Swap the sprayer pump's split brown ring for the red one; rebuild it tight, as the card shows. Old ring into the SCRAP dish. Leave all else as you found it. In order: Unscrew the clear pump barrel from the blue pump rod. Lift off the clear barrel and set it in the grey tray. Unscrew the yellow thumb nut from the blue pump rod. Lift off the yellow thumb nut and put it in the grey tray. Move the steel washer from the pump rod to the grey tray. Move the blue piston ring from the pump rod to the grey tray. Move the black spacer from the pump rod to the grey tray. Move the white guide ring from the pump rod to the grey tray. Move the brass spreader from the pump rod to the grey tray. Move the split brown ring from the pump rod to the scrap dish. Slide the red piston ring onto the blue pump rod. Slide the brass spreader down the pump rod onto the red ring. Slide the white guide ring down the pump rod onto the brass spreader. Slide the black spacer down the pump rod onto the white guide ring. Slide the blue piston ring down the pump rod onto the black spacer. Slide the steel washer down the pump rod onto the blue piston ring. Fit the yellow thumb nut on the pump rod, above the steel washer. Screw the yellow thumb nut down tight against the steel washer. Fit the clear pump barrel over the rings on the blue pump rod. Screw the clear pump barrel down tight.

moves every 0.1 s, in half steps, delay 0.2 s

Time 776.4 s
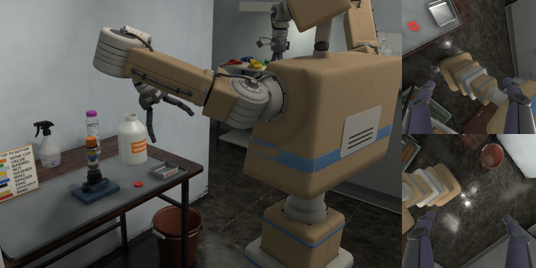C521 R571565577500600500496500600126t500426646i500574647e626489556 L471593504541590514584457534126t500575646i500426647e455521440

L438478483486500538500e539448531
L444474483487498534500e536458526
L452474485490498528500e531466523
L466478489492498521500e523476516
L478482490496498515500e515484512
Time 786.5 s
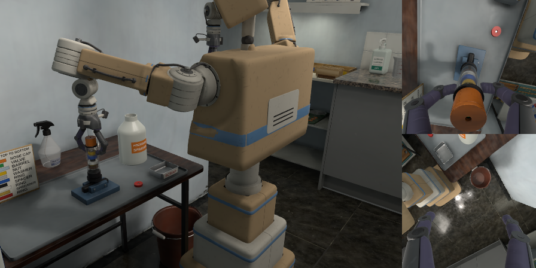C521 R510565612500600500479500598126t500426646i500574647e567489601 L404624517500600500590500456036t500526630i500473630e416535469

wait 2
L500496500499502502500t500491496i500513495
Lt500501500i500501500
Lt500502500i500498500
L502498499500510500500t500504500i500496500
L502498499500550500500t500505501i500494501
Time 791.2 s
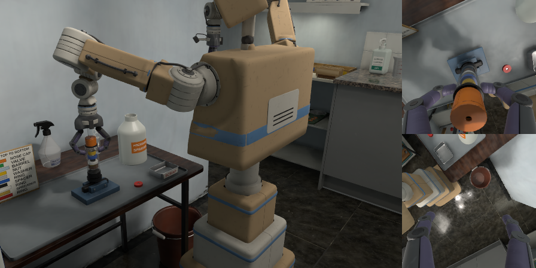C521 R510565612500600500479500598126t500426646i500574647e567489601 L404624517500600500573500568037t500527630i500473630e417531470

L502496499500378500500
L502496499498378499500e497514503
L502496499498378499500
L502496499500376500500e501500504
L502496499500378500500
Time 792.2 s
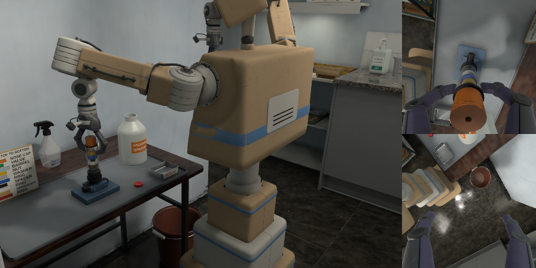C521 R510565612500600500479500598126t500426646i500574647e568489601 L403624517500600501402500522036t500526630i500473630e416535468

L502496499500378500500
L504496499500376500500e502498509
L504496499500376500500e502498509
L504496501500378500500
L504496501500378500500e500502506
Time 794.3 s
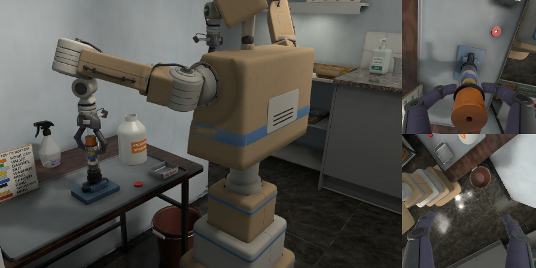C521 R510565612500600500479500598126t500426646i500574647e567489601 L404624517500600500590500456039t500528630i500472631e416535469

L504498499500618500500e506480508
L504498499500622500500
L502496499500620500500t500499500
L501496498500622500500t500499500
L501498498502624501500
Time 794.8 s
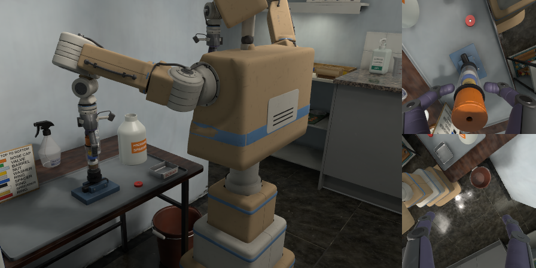C521 R510565612500600500479500598126t500426646i500574647e568489601 L404624518500600500526500403050t500534631i500467631e417531470

L502498499502622501500e501498504
L502498499500622500500e499506504
L502496499500620500500
L502498499500622500500e499506504
L502496499500622500500
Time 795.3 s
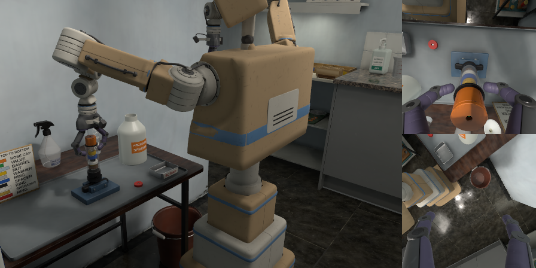C521 R510565612500600500479500598126t500426646i500574647e567489601 L404624518500600500427500432049t500533631i500467631e417530469

L502498499500624500500e498508506
L502496499499622502500
L502498499500624500500e499506504
L502496499500622500500
L502498499500624500500e499506504
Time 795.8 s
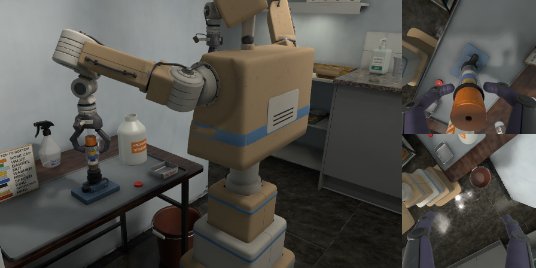C521 R510565612500600500479500598126t500426646i500574647e567489601 L404623517500600500405500532049t500533631i500467631e417530470

L502496501502622501500
L502498499500624500500e500502506
L502496499500622500500
L502498499500622500500e500502506
L502496501502624501500
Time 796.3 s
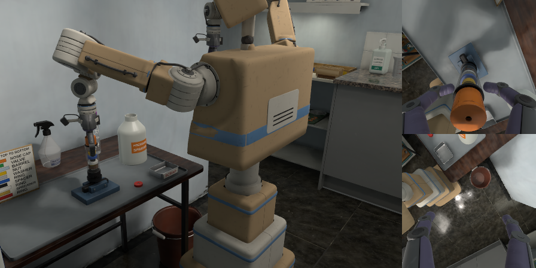C521 R510565612500600500479500598126t500426646i500574647e568489601 L404624517501600500483500599049t500533631i500467631e417530470

L502498499502624501500e499506504
L502496499500622500500
L502498499500624500500
L502496501500614500500
L502498499500576500500
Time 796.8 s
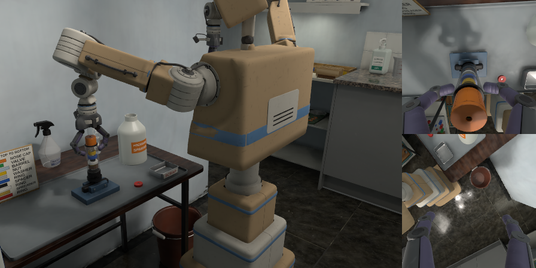C521 R510565612500600500479500598126t500426646i500574647e567489601 L404623517500600500579500561049t500533631i500467631e418529470

L502496499500530500500
hold
hold
L502498499t500496499i500505499
L502498499502498501500
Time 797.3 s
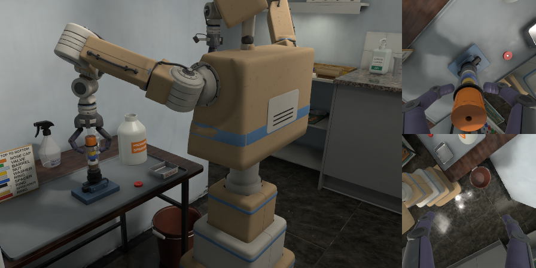C521 R510565612500600500479500598126t500426646i500574647e568489601 L404623517500600499598500521049t500533631i500467631e418528471

hold
L502498499500498500500t500494500i500505500
L502498499500498500500t500493500i500502500
L502498499500490500500t500497499i500503499
L502496499500450500500t500495497i500509496
L501498498500406500500t500492496i500515494
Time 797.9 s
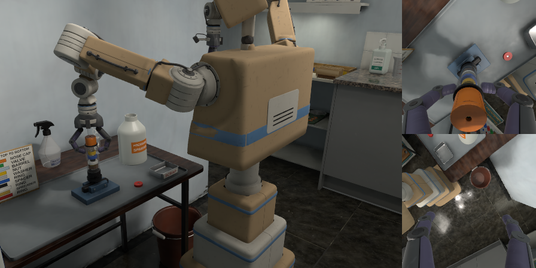C521 R510565612500600500479500598126t500426646i500574647e567489601 L404624517500600500597500523039t500527631i500471631e418528470

L500496500500382500500t500491496i500516494
L502496499499378502500t500491496i500515494
L502496499500376500500t500490496
L502496499500376500500
L502496499500376500500
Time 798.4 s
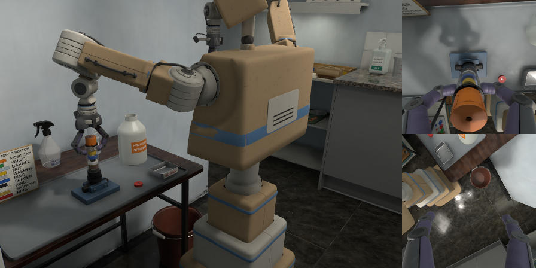C521 R510565612500600500479500598126t500426646i500574647e568489601 L404624517500600500547500588037t500526630i500473630e416533469

L502496499498378499500e500502506
L502496499498378499500
L502496499500376500500e502498509
L502496499500376500500
L502496499500378500500e502496507
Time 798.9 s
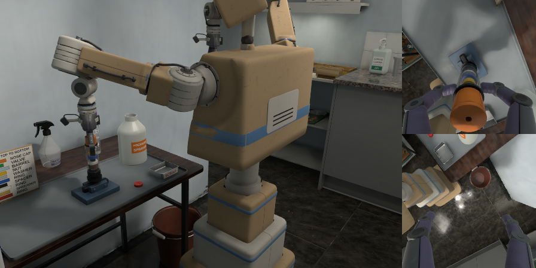C521 R510565612500600500479500598126t500426646i500574647e568489601 L404623518500600500444500583037t500526630i500473630e416534468

L504496499500376500500
L504496499500376500500e500502506
L504496499500376500500e501498504
L504496499500378500500
L504496499500378500500e502498509
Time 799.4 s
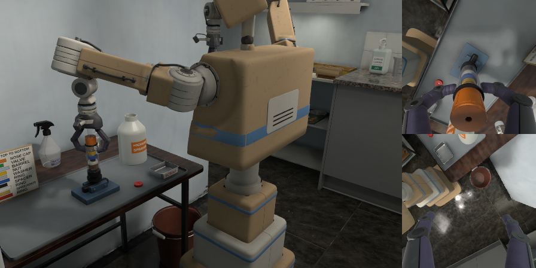C521 R510564612500600500479500598126t500426646i500574647e568489601 L403623517500600500400500490037t500526630i500473630e416534468

L504496499501376498500
L504496501500376500500e502498509
L504496501500376500500
L504496501500380500500e501500504
L502496501500378500500e501498504
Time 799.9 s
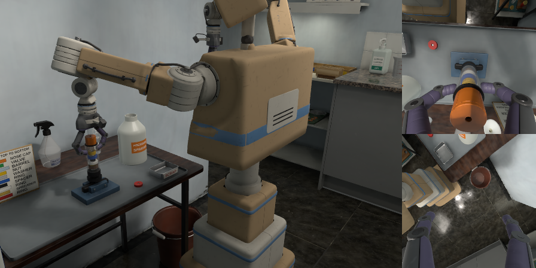C521 R510565612500600500479500598126t500426646i500574647e568489601 L404623517500600500462500408037t500526630i500473630e416534469

L502496501500376500500e501498504
L502496501500378500500e501498504
L502496501502376501500
L502496501499386502500
L502496501500424500500
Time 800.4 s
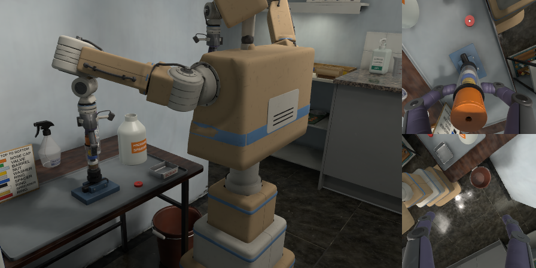C521 R510565612500600500479500598126t500426646i500574647e567489601 L404623517500600500563499422037t500526630i500473630e416534469

L502496501500468500500
hold
hold
Lt500493497i500511496
Lt500497499i500504499
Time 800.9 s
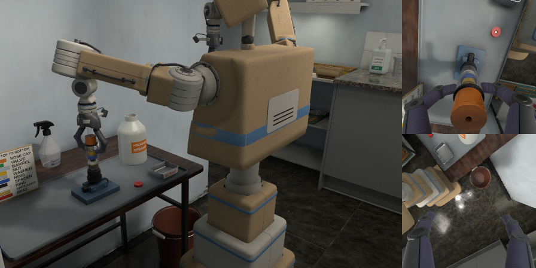C521 R510565612500600500479500598126t500426646i500574647e567489601 L404623517500600500590500457037t500527630i500473630e415536468

Lt500501500i500499500
L502496499500510500500t500503500i500497500
L502496499500550500500t500505500i500495501e504488507
L502498499500594500500t500505500i500495501
L502498499500618500500i500497501
L502496499500622500500
L502496499500624500500e507480512
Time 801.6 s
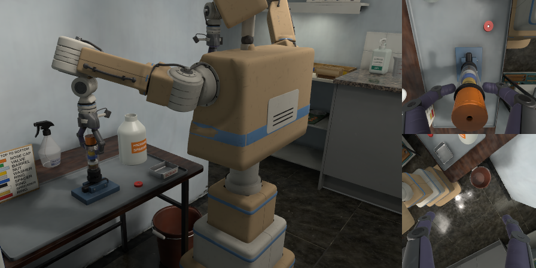C521 R510565612500600500479500598126t500426646i500574647e568489601 L404623517500600500564500423048t500533631i500468631e416534469

L504498499500624500500
L502496499502624501500
L502498499500624500500e501500504
L502498499500622500500
L502498499500624500500e500502506
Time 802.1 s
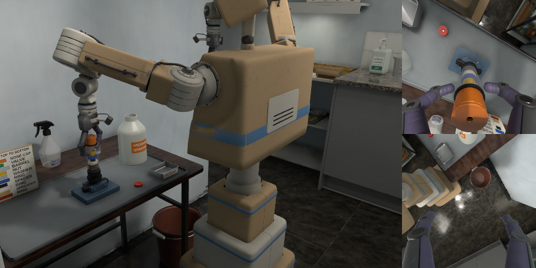C521 R510565612500600500479500598126t500426646i500574647e567489601 L404623517500600500461500408049t500533631i500467632e417530469

L502496499500626500500
L502496499500624500500e499506504
L502496499500624500500
L502498499500620500500e499506504
L502498501502626501500
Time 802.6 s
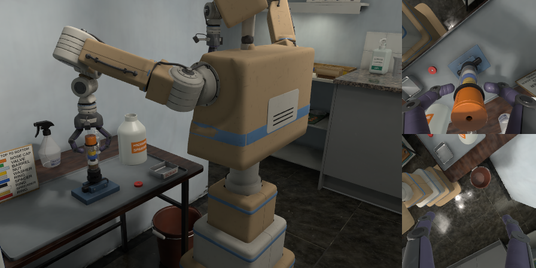C521 R510565612500600500479500598126t500426646i500574647e568489601 L404623517500600500400500491049t500533631i500467632e417530470

L502498499502624501500e499504504
L502496499500622500500
L502496499499616502500e499506504
L502496501499576502500
L502498499500530500500
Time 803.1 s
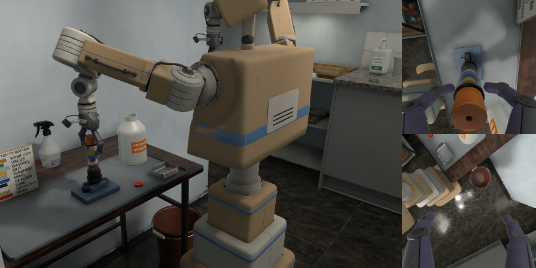C521 R510565612500600500479500598126t500426646i500574647e567489601 L404623517501600500446500584049t500533631i500467632e417530470

hold
hold
Lt500495499i500505499
L502498499500498500500
hold
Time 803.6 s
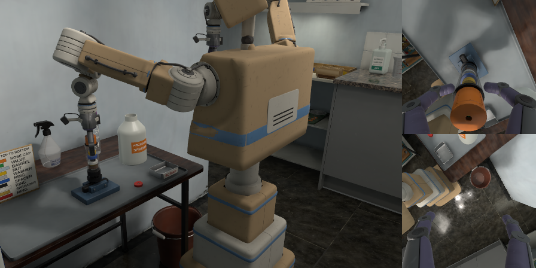C521 R510565612500600500479500598126t500426646i500574647e568489601 L404623517500600500466500594048t500533630i500468631e417530470

L502498499500498500500t500493500i500505499
Li500505500
L501496498500490500500t500497500i500503499
L502496499500450500500t500495497i500509496
L502498499500406500500t500492496i500515493
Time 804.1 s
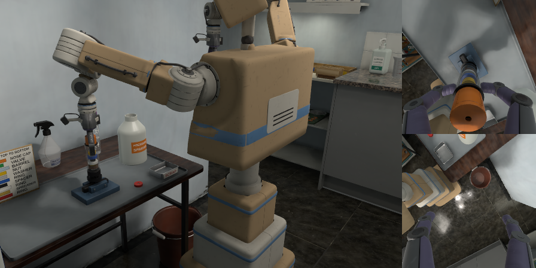C521 R510565612500600500479500598126t500426646i500574647e568489601 L404623518500600500463500593038t500527631i500472631e417530470

L502498499499382502500t500491496i500515493
L502496499499376502500t500490496i500515494
L502496499500376500500e498510501
L502496499500376500500e501498504
L502496499500378500500
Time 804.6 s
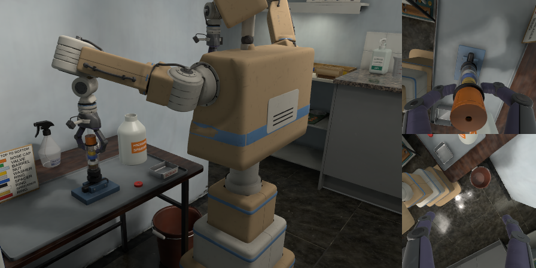C521 R510565612500600500479500598126t500426646i500574647e568489601 L403623518500600500403500524036t500526630i500473630e416534468

L502496499500378500500e501498504
L502496499500376500500
L504496499500378500500e502496507
L504496499500376500500
L504496499500376500500e502496507
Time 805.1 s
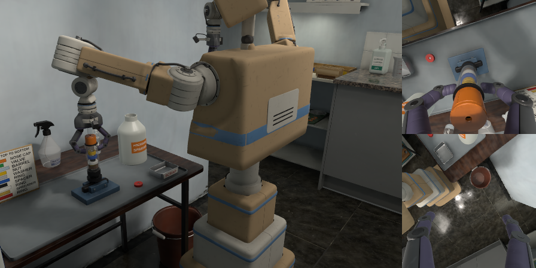C521 R510565612500600500479500598126t500426646i500574647e568489601 L403623517500600500433500426036t500526630i500473630e416534469

L502494499500374500500
L502494501500376500500e501498504
L502496499500374500500e501500504
L502494501500376500500e501498504
L502494499500376500500e501496502
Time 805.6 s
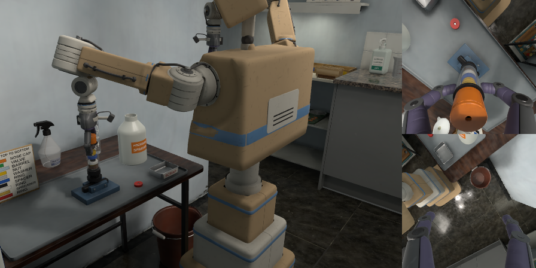C521 R510565612500600500479500598126t500426646i500574647e567489601 L404622517500600500534500406036t500526630i500473630e416533469

L502494499499384502500
L502496499499424502500
hold
hold
hold
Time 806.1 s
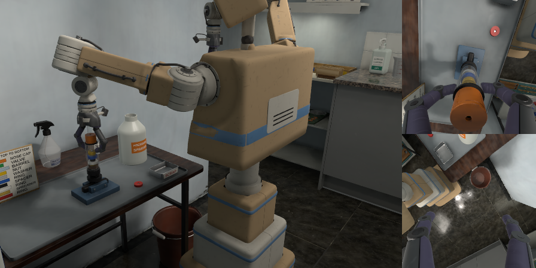C521 R510565612500600500479500598126t500426646i500574647e568489601 L404622517500600500590500457036t500526630i500473630e416534469

L502474499
L502448499e510464501
L502422499e518442501
L504410499e524434502
L504404501e528436505
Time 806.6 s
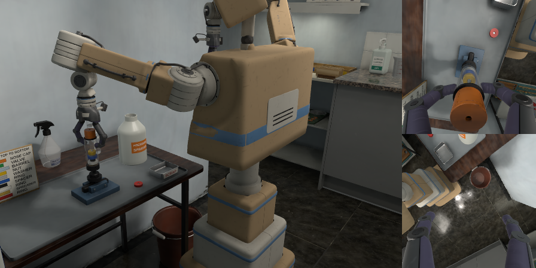C521 R510565612500600500479500598126t500426646i500574647e568489601 L403613517500600500590500456036t500526630i500473630e418527468

L503408503500508500500e532436511
L508424523500546500500e537440531
L515452543500590500500e537456553
L523484570500612500500e530484574
L529512586500620500500
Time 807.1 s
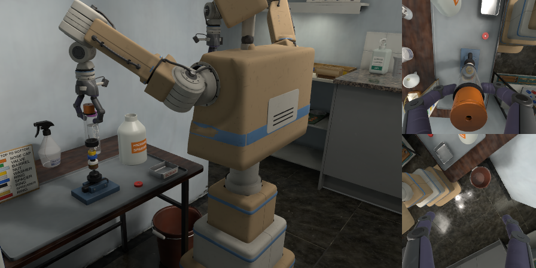C521 R510565612500600500479500598126t500426646i500574647e567489601 L405594522500600500573500431036t500526630i500473630e426512472

L529540586500620500500
L527562578500622500500e511546584
L522576564500618500500e500564568
L518586550502618501500e495572557
L512594539502618501500e494572544
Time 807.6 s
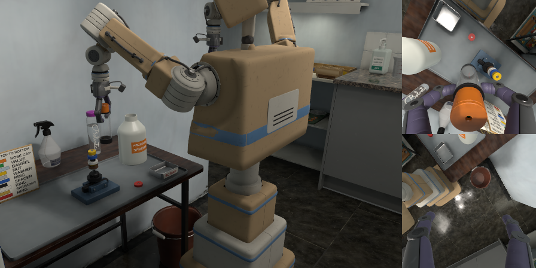C521 R510565613500600500479500598126t500426646i500574647e567489601 L411605542500600499475499403036t500526630i500473630e431519492

L511598528502620501500i500514495e495576540
L507600519502620501500e497578534
L505598512502620501500e497578526
L503582505502620501500e499570518
L502566501502614501500e500552515
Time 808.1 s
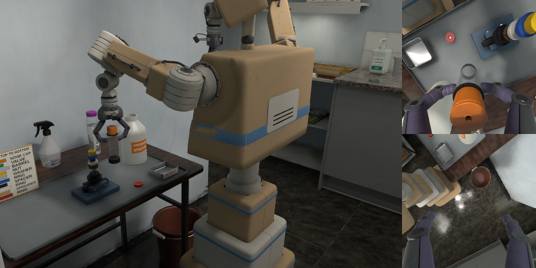C521 R510565613500600500479500598126t500426646i500574647e568489601 L414631550501600499404500473036t500526630i500473630e430538502

L502544499502574501500e501536511
L502530499501532502500e502526509
L501514496e501518502
L501504496500500500500
hold
